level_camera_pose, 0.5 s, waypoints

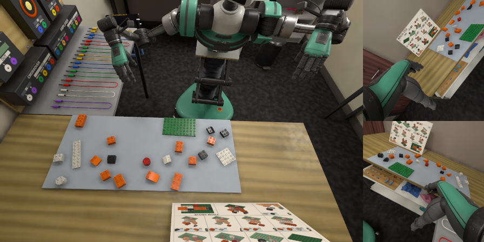R -215 591 641, 37 93 3, 6 0 -100, 96, tips 15 -12 123, 21 106 124, 4 106 125, -13 107 122, -28 104 102. L 467 448 532, 0 100 0, 37 0 93, 96, tips 15 12 123, 21 -106 124, 4 -106 125, -13 -107 122, -28 -104 102. Base. Camera 739, 2 85 53, 100 -3 0
R446648410537593503506500400096t500500500i500500500m500500500r500500500l500500500 L617612383500600500537500593096t500500500i500500500m500500500r500500500l500500500 B500500500

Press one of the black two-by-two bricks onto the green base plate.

R481653382540591508535493407096
